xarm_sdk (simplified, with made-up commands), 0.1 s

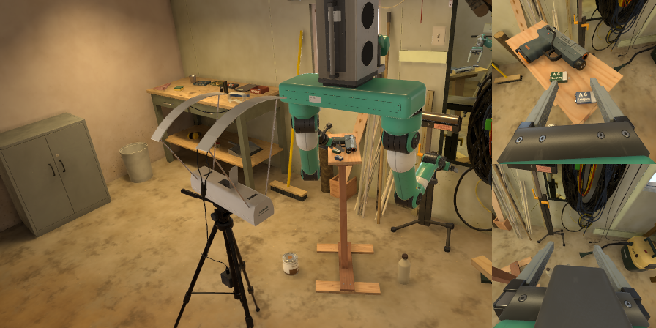R 534 -200 949, 84 0 -54, 0 -100 0, 80. L 452 336 975, 76 -9 -64, -12 -99 0, 65. Base. Camera -1217 -710 1878, 61 66 -43, 68 -72 -13
right.set_servo_cartesian([534.2, -199.7, 949.2, 180.0, -57.2, 0.0])
right.set_gripper_position(850)
left.set_servo_cartesian([451.5, 336.5, 974.9, -179.8, -50.1, -7.0])
left.set_gripper_position(687)
base.move(0.0, 0.0, 0.0)

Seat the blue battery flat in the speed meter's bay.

right.set_servo_cartesian([534.3, -199.6, 949.4, 180.0, -57.3, 0.0])
left.set_servo_cartesian([428.6, 319.8, 970.9, -180.2, -49.8, -6.9])
base.move(0.0, 0.1, 0.0)
